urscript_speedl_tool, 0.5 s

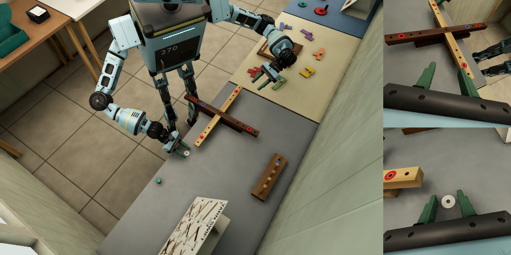R -74 1221 561, 74 57 -35, -42 -1 -91, 42. L 319 1075 896, -69 64 -33, -42 0 91, 48. Base. Camera 1240, -3 86 50, 100 4 0

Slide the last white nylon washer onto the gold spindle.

speedl(in_tool([-0.003, 0.000, 0.005, 0.00, 0.00, 0.00]), a=5) # right
rq_move(158) # right
speedl(in_tool([0.000, 0.000, 0.000, 0.00, 0.00, 0.00]), a=5) # left
rq_move(144) # left
set_base([0.000, 0.000, 0.000])
